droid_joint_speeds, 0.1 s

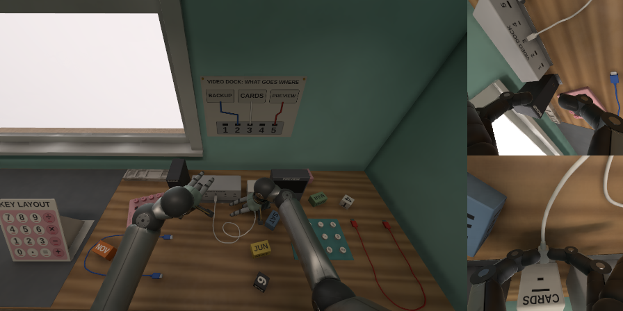R joints 17 1 -13 80 -42 -82 -40, 571 -92 790, 21 7 -98, -8 100 5, 7, tips 0 -15 129, 23 103 128, 0 10 131, -23 103 128. L joints 3 11 -14 123 -41 -92 27, 520 156 948, 55 6 -83, -73 53 -44, 32, tips 0 26 128, 23 -102 129, 0 -24 130, -23 -103 129. Torso joints 823. Base. Head 0 44. Camera 136 1 1554, 72 0 -70, 0 -100 0

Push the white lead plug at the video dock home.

[0.19, -0.01, 0.02, -0.24, 0.02, 0.06, -0.05, 1.00, 0.000, 0.000, 0.000, 0.000, 0.000, 0.000, 0.000, 0.000, 0.000, 0.000, 0.000, 0.000, 0.00, 0.00, 0.00, 0.00, 0.00, 0.00, 0.00, 0.74, 0.000, 0.000, 0.000, 0.000, 0.000, 0.000, 0.000, 0.000, 0.000, 0.000, 0.000, 0.000, 0.000, 0.000, 0.000, 0.00, 0.00, 0.00]
